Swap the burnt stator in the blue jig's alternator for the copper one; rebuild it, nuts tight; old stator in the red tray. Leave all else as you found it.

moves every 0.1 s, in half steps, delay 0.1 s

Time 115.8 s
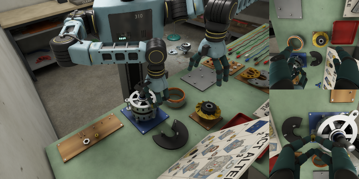C541 R511623369500600500442500581009t519485629i519510629m481507627r481494627e436567382 L558598377500600500559500419110t519563631i519437631m481437631r481563632e606546437

R505498496499522498500t500496500i500503500m500508501r500492501
R504498492500560500500m500504501r500496501
R505498486500600500500t500501500i500500499m500501500r500499500
R502498483500628500500m500499500r500501500
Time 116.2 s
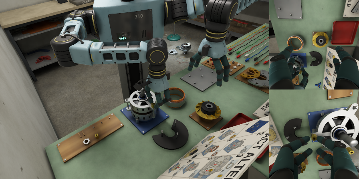C541 R512622368500600500465500594016t519482629i519514629m481514628r481487628e437567382 L558598377500600500559500419110t519563631i519437631m481437631r481563632e606546437

R500498480500642500500m500498500
R494500479500646500500r500502500
R490500480500648500500t500497502i500502502m500506503r500494503
R485500481500648500500t500504499i500492498m500496499r500504499
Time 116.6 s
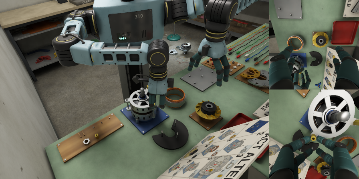C541 R512623364500600500541500591015t519483630i519514629m481513628r481488628e437566383 L558598377500600500559500419110t519563631i519437631m481437631r481563632e606546437

R481498485500648500500t500513495i500480491m500483493r500517492
R479498489500648500500t500499501i500503502m500504502r500496502
R478498491500634500500t500495502m500504504r500496504
R485498497500590500500m500504504r500496504
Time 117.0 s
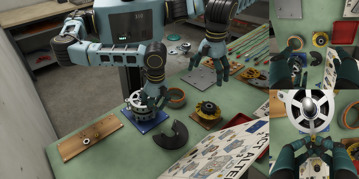C541 R509622362500600500594500534014t519483630i519513630m481512629r481489629e435566382 L558598377500600500559500419110t519563631i519437631m481437631r481563632e606546437

R490498500500542500500m500499502
R497498502500508500500t500504499i500493498m500495498r500505498
R502500503500482500500t500521491i500469483m500473484r500527484
R508500507500440500500t500504500i500496500m500499500r500500501
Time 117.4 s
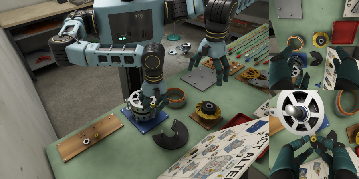C541 R509622361500600500598500519010t519485630i519511630m481506628r481495628e435566382 L558598377500600500559500419110t519563631i519437631m481437631r481563632e606546437

R512498509500400500500t500505498i500491496m500494498r500505498
R514498512500370500500t499520490i500470481m500474483r500526483
R515500516500358500500t499532479i500456460m500459462r500541462
R513498520499354498500t500533476i500455454m500458456r500542456
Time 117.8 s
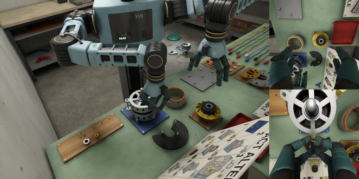C541 R511623363500600500570500571006t519487629i519509630m481505628r481496628e437566382 L558598377500600500559500419110t519563631i519437631m481437631r481563632e606546437

R510498523499352498500t500533477i500455454
R505496524499352498500i500455455r500541457
R501496524500352500500t499532478
R498496524500352500500
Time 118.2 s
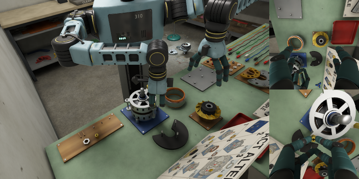C541 R512623366500600500497500600006t519488628i519509629m481505628r481496628e437567383 L558598377500600500559500419110t519563631i519437631m481437631r481563632e606546437

R494496522500366500500t500523487i500465474m500468475r500531475
R497498515500410500500t500506498i500490496m500491496r500509496
R499498508500456500500t500498500i500501500m500501500r500499500
R502498503500490500500t500496500i500503500m500503500r500497500
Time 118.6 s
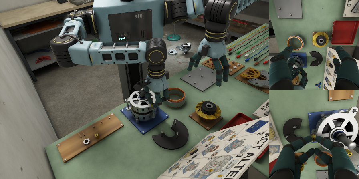C541 R511622369500600501443500582009t519486629i519512630m481506629r481494629e436567382 L558598377500600500559500419110t519563631i519437631m481437631r481563632e606546437

R503498500500518500500t500494500i500507500m500508500r500492500
R504498492498560501500t500492501i500508500m500511501r500489501
R502498486498600501500t500496502i500508501m500510502r500489502
R501500482499630498500i500504501m500508502r500492502
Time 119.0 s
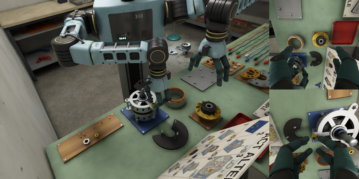C541 R512622368500600500464500593025t519479630i519519631m481516630r481484630e437567382 L558598377500600500559500419110t519563631i519437631m481437631r481563632e606546437

R497500480499642498500r500495501
R494500479499646498500
R490498480500648500500i500498500m500498500r500501500
R485498481500648500500t500508497i500486495m500486495r500514495
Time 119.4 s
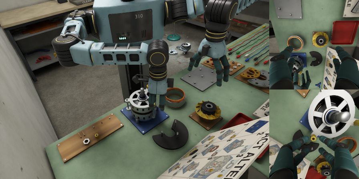C541 R512622364500600500541500591025t519479631i519521631m481520631r481480631e437567383 L558598377500600500559500419110t519563631i519437631m481437631r481563632e606546437

R482498483500648500500t500504500i500494500m500495500r500505500
R479498489500648500500i500496501m500497501r500503501
R480498493500634500500t500496502i500504502m500499502r500500502
R486498498500590500500m500497501r500502501
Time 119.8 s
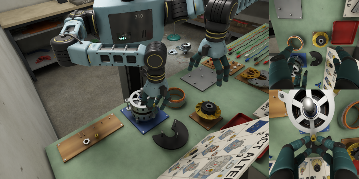C541 R509622362500600500594500534016t519482631i519515631m481513631r481487631e435566382 L558598377500600500559500419110t519563631i519437631m481437631r481563632e606546437

R490500500500544500500t500503499i500494498m500495498r500504498
R496500501500510500500t500520491i500470484m500474484r500526485
R500500503500482500500t500504500i500495500m500499500r500502500
R506498505500438500500t500502500i500494498m500496499r500503499
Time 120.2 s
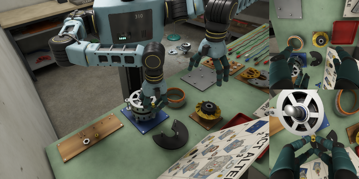C541 R509622361500600500598500518008t519486629i519510630m481505628r481494628e435566382 L558598377500600500559500419110t519563631i519437631m481437631r481563632e606546437

R512498509500398500500t500517492i500472484m500476485r500524486
R515500513500370500500t499531480i500457462m500460464r500540465
R515498516500358500500t499534476i500454454m500458456r500542457
R513498520500354500500i500454454r500542457
